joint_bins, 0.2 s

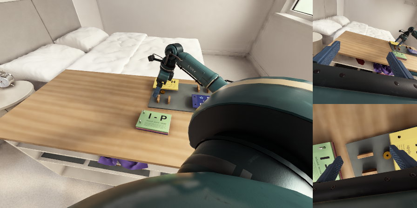R joints 21 58 -4 91 -111 92 -29, 473 -451 90, 27 20 -94, 57 -82 -1, 110. L joints 1 38 47 115 -67 82 -40, 389 371 311, 65 -76 -7, -76 -65 -1, 110. Torso joints 330. Base. Head -45 44. Camera 87 -58 502, 51 -51 -69, -71 -71 0

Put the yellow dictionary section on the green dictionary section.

155 126 115 83 127 125 95 255 128 128 128 128 128 128 128 255 128 128 128 128 128 128
